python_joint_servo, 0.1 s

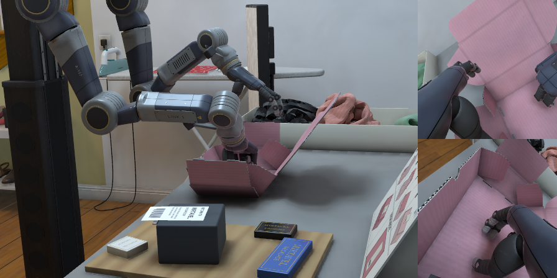R joints -19 28 15 61 30 -85 -88, 477 -24 777, 0 0 -100, -2 100 0, 42, tips 17 16 124, 24 74 125, 6 72 124, -10 42 59, -22 40 53. L joints 4 12 -16 109 1 -84 17, 475 118 921, -1 -13 -99, -100 -1 1, 96, tips 15 33 110, 21 -126 110, 4 -127 111, -12 -127 107, -29 -120 90. Torso joints 630. Base. Camera 954 -1437 1225, -35 91 -22, 94 35 -4
right.servo_j([-0.335, 0.487, 0.266, 1.058, 0.519, -1.488, -1.534])
right.gripper.move(0.042)
right.move_thumb(0.017, 0.016, 0.124)
right.move_index(0.024, 0.074, 0.125)
right.move_middle(0.006, 0.072, 0.124)
right.move_ring(-0.010, 0.042, 0.059)
right.move_little(-0.022, 0.040, 0.053)
left.servo_j([0.071, 0.214, -0.283, 1.909, 0.021, -1.469, 0.291])
left.gripper.move(0.096)
left.move_thumb(0.015, 0.033, 0.110)
left.move_index(0.021, -0.126, 0.110)
left.move_middle(0.004, -0.127, 0.111)
left.move_ring(-0.012, -0.127, 0.107)
left.move_little(-0.029, -0.120, 0.090)
torso.move(0.630)
base.move(0.000, 0.000, 0.000)

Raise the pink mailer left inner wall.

right.servo_j([-0.330, 0.480, 0.271, 1.024, 0.530, -1.467, -1.563])
right.gripper.move(0.027)
right.move_thumb(0.016, 0.024, 0.124)
right.move_index(0.024, 0.073, 0.125)
right.move_ring(-0.010, 0.042, 0.058)
left.servo_j([0.015, 0.245, -0.300, 1.878, -0.091, -1.526, 0.489])
left.move_middle(0.005, -0.127, 0.111)
left.move_ring(-0.013, -0.127, 0.108)
left.move_little(-0.030, -0.122, 0.087)
torso.move(0.629)
